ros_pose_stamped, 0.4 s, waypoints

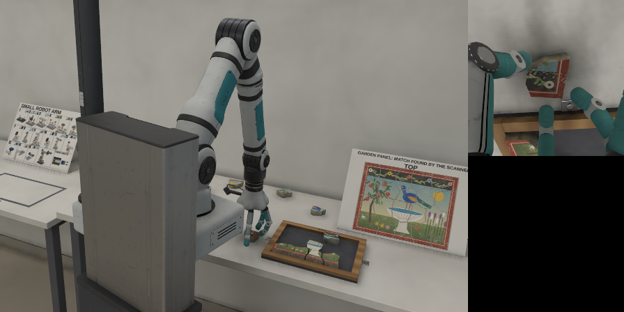R 434 42 38, 0 0 -100, 71 -70 0, 56, tips 0 -36 147, 113 -37 129, 21 29 147, -21 30 147, -112 -36 130. Base. Camera -648 -639 746, 77 55 -33, 59 -80 5
pose: {position: {x: 0.4343, y: 0.0420, z: 0.0376}, orientation: {x: 0.922, y: 0.386, z: -0.002, w: 0.002}}
gripper: {position: 0.0565}
thumb: {thumb_x: 0.0000, thumb_y: -0.0362, thumb_z: 0.1469}
index: {index_x: 0.1125, index_y: -0.0369, index_z: 0.1292}
middle: {middle_x: 0.0213, middle_y: 0.0289, middle_z: 0.1465}
ring: {ring_x: -0.0212, ring_y: 0.0298, ring_z: 0.1468}
little: {little_x: -0.1115, little_y: -0.0363, little_z: 0.1304}
base: {forward: 0.0000, left: 0.0000, turn_left: 0.000}

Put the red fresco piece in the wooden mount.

pose: {position: {x: 0.4337, y: 0.0420, z: 0.0226}, orientation: {x: 0.923, y: 0.385, z: -0.001, w: 0.002}}
gripper: {position: 0.0556}
thumb: {thumb_x: 0.0000, thumb_y: -0.0356, thumb_z: 0.1468}
index: {index_x: 0.1122, index_y: -0.0369, index_z: 0.1290}
middle: {middle_x: 0.0208, middle_y: 0.0284, middle_z: 0.1465}
ring: {ring_x: -0.0206, ring_y: 0.0288, ring_z: 0.1468}
little: {little_x: -0.1133, little_y: -0.0369, little_z: 0.1286}
base: {forward: 0.0000, left: 0.0000, turn_left: 0.001}
